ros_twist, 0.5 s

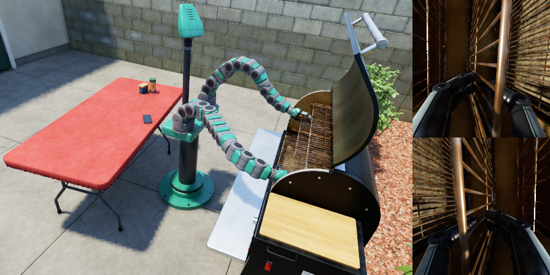R 933 -629 1022, 93 24 -26, 27 2 96, 13, tips 0 -17 146, 12 14 147, -12 14 147. L 902 71 1021, 95 -17 -26, -26 -2 -96, 9, tips 0 12 145, 12 -14 147, -12 -14 147. Camera 838 -1793 1974, -29 77 -56, 91 40 8

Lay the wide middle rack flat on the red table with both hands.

right_twist: {linear: {x: 0.000, y: 0.000, z: 0.000}, angular: {x: 0.00, y: 0.00, z: 0.00}}
right_gripper: {position: 0.000}
right_thumb: {thumb_x: 0.000, thumb_y: 0.029, thumb_z: -0.012}
right_index: {index_x: 0.000, index_y: -0.023, index_z: -0.009}
right_middle: {middle_x: 0.000, middle_y: -0.019, middle_z: -0.009}
left_twist: {linear: {x: 0.000, y: 0.000, z: 0.000}, angular: {x: 0.00, y: 0.00, z: 0.00}}
left_gripper: {position: 0.000}
left_thumb: {thumb_x: 0.000, thumb_y: -0.057, thumb_z: -0.037}
left_index: {index_x: 0.000, index_y: 0.047, index_z: -0.025}
left_middle: {middle_x: 0.000, middle_y: 0.045, middle_z: -0.024}
